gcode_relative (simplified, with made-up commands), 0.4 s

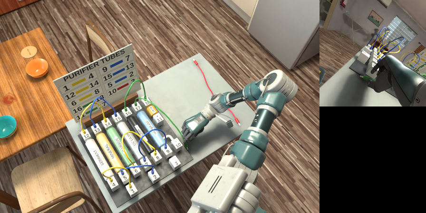R 290 -345 845, 15 42 -89, 39 81 44, 10, tips 15 29 124, 15 64 125, 6 43 74, -10 40 66, -22 39 60. Base. Camera 131 190 2092, 25 -43 -87, -87 -49 -1

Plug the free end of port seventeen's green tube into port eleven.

G91 G1 X4.8 Y2.5 Z-15.5 A-3.1 B5.9 C-4.0 S10.0
